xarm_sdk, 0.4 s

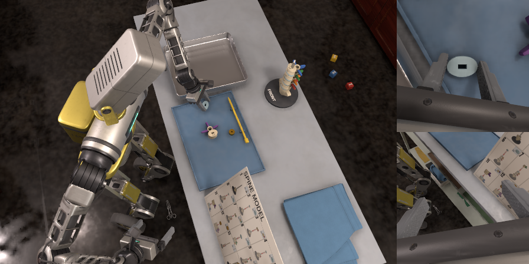R 283 -286 262, 18 78 -60, 95 3 32, 110. L 272 343 25, 45 -3 -89, -7 -100 0, 44. Base. Camera 472 -455 1477, -12 41 -91, 95 30 1
right.set_servo_cartesian([283.0, -286.5, 262.3, 152.1, -47.0, 112.7])
right.set_gripper_position(850)
left.set_servo_cartesian([271.6, 343.5, 24.5, 179.9, -27.1, -4.0])
left.set_gripper_position(342)
base.move(0.0, 0.0, 0.0)

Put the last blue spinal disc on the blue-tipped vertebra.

left.set_servo_cartesian([272.7, 344.4, 27.5, 180.0, -27.1, -4.0])
left.set_gripper_position(265)
base.move(-0.1, 0.0, 0.0)
